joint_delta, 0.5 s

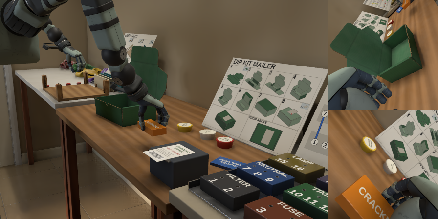R joints 147 57 -32 118 -16 18 -65, 381 -433 882, 1 0 -100, 100 -3 1, 44, tips 13 10 104, 17 67 105, 4 67 105, -11 67 102. L joints 53 97 118 134 37 -9 -104, 356 257 981, 8 -11 -99, -57 81 -13, 20, tips 13 -23 104, 17 -55 105, 3 -56 106, -11 -56 102. Torso joints 785. Base. Camera -124 -1331 1198, 51 83 -25, 85 -52 0

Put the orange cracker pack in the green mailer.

R542416527572515464477485t500521496i500488498m500494499r500497500 L502499503501504499503499t500500501i500500500m500500500r500500500 T498 B500500500
